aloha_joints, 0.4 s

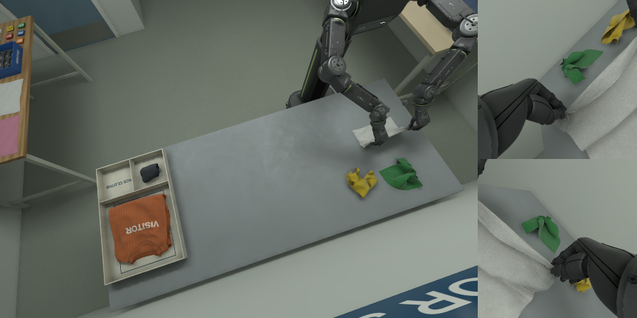R joints 76 29 -102 73 46 -40 60, 657 -130 103, 7 1 -100, 98 17 7, 0, tips 13 41 104, 19 46 107, 3 40 105, -10 38 102, -23 40 92. L joints 88 18 -122 76 45 -44 90, 641 78 104, 7 0 -100, -100 1 -7, 0, tips 11 -35 104, 19 -41 105, 3 -40 107, -10 -38 102, -23 -40 92. Torso joints 796. Base. Camera 945 -894 1187, -35 3 -93, 28 96 -7
[1.527, 0.322, -2.125, 1.328, 0.786, -0.776, 1.563, 0.00, 0.011, -0.035, 0.104, 0.019, -0.041, 0.105, 0.003, -0.040, 0.107, -0.010, -0.038, 0.102, -0.023, -0.040, 0.092, 1.332, 0.514, -1.782, 1.282, 0.797, -0.704, 1.047, 0.00, 0.013, 0.041, 0.104, 0.019, 0.046, 0.107, 0.003, 0.040, 0.105, -0.010, 0.038, 0.102, -0.023, 0.040, 0.092, 0.796, 0.000, 0.000, 0.000]

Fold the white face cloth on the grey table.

[1.430, 0.232, -2.139, 1.077, 0.703, -0.640, 1.573, 0.00, 0.020, -0.076, 0.075, 0.014, -0.017, 0.091, 0.005, -0.025, 0.097, -0.010, -0.038, 0.102, -0.023, -0.040, 0.092, 1.253, 0.404, -1.759, 1.035, 0.713, -0.560, 1.057, 0.00, 0.020, 0.079, 0.075, 0.015, 0.017, 0.091, 0.005, 0.029, 0.097, -0.010, 0.038, 0.102, -0.023, 0.040, 0.092, 0.796, 0.000, 0.000, 0.000]
